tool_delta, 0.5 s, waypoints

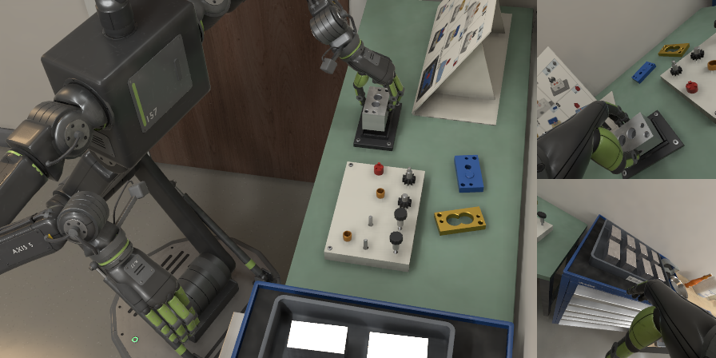R -278 1099 706, 0 100 0, 82 0 -57, 96, tips 15 -12 123, 21 106 124, 4 106 125, -13 107 122, -28 104 102. L 127 1225 1306, 0 100 0, -97 0 25, 44, tips 15 -19 124, 24 -77 126, 6 -77 125, -10 -43 56, -22 -42 51. Base. Camera 1302, -7 74 66, 100 10 0

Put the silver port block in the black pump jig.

R500500500t500500500 L499496505500497500485t503462487i498520496m499519494r500500500l500500500 B500500500
